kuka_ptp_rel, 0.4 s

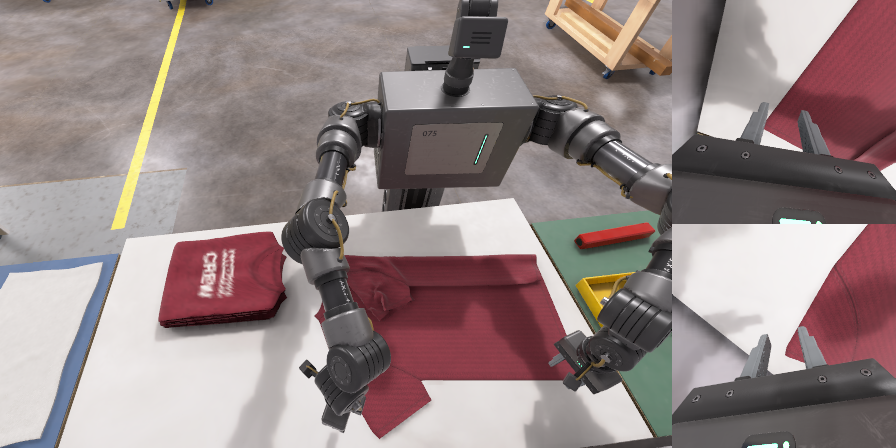R joints 99 15 -128 49 -68 29 58, 695 -289 101, -1 0 -100, -93 36 1, 39. L joints 101 20 -117 76 -70 15 -102, 630 224 103, -1 0 -100, -93 -38 1, 42. Torso joints 721. Base. Camera 844 -280 956, -62 -2 -79, 0 100 -3

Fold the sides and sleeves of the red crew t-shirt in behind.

R: PTP_REL {A1 -3.06, A2 -5.02, A3 -5.63, A4 -11.76, A5 1.01, A6 7.80, A7 -4.56}
L: PTP_REL {A1 -1.41, A2 -3.30, A3 -1.64, A4 -7.20, A5 0.17, A6 2.78, A7 -3.49}
SET_base({forward -2.1, left -0.2, turn_left 7.05})
